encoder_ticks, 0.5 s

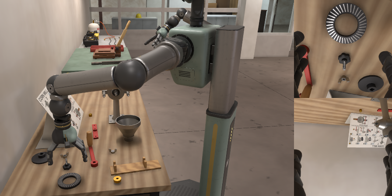R joints 149 95 -122 113 -71 30 -21, 489 -370 399, 45 60 -66, -81 59 -1, 126, tips 0 -75 145, 23 74 147, 0 74 147, -23 74 147. L joints 101 96 -113 92 -76 1 -46, 343 620 100, 2 -5 -100, 68 74 -2, 113, tips 0 66 145, 23 -65 147, 0 -64 147, -23 -65 147. Torso joints 713. Base. Camera -348 1242 696, 44 -82 -36, -88 -48 1
3739,3124,665,3332,1241,2395,1813,126,0,-75,145,23,74,147,0,74,147,-23,74,147,3192,3143,760,3098,1183,2060,1520,113,0,66,145,23,-65,147,0,-64,147,-23,-65,147,713,0,0,2048

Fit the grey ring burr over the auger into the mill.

3739,3124,666,3332,1240,2395,1812,126,0,-75,145,23,74,147,0,74,147,-23,74,147,3136,3107,714,3049,1272,2064,1526,113,0,66,145,23,-65,147,0,-65,147,-23,-65,147,713,0,0,2048
